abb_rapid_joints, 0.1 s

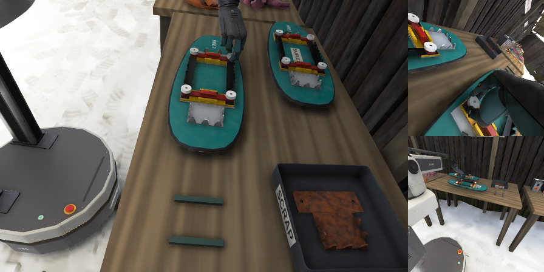R joints -18 84 215 -37 -81 89, 767 117 918, 0 1 -100, 40 -92 -1, 18, tips 14 29 122, 24 61 123, 6 64 123, -8 28 64, -17 31 56. Torso joints 692. Base. Camera 706 -640 1338, 1 68 -73, 99 10 10
MoveAbsJ [-17.7,84.0,214.7,-36.8,-81.4,89.0], vmax, fine, tool0;
g_MoveTo 18.4;
Set_thumb [13.8,29.1,121.6];
Set_index [24.4,60.7,122.5];
Set_middle [6.0,64.3,123.1];
Set_ring [-7.8,28.3,64.4];
Set_little [-17.1,30.6,56.2];
Set_torso [692.0];
Set_base [0.0,0.0,0.0];

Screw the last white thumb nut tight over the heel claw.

MoveAbsJ [-17.8,84.5,268.1,-34.4,-98.1,110.1], vmax, fine, tool0;
g_MoveTo 3.6;
Set_thumb [17.4,46.6,115.6];
Set_index [22.5,52.9,120.6];
Set_middle [5.5,52.7,118.7];
Set_ring [-8.0,28.4,64.1];
Set_little [-16.6,30.8,57.3];
Set_base [0.2,0.0,0.0];
